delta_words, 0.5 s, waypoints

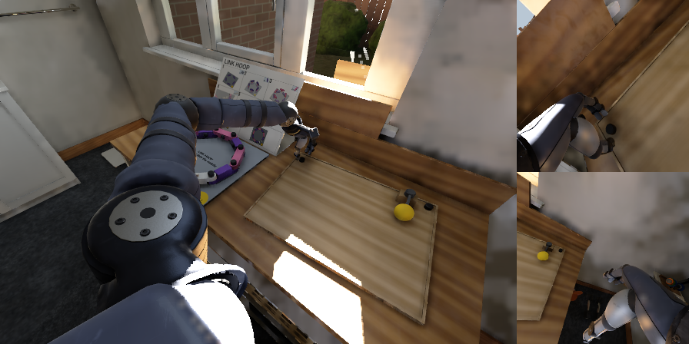R 427 223 90, 0 100 0, 83 0 56, 96, tips 15 -12 123, 21 106 124, 4 106 125, -13 107 122, -28 104 102. L 170 510 643, 0 100 0, -77 0 -64, 42, tips 15 -18 124, 23 -76 125, 7 -76 125, -10 -40 66, -22 -39 60. Head 56 43. Camera 1284, 0 68 73, 100 0 0

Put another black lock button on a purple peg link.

R right 0 L left 1 down 19 away 2 ccw 1 close 10t500496500i500506500m500505500l500500500 E499500
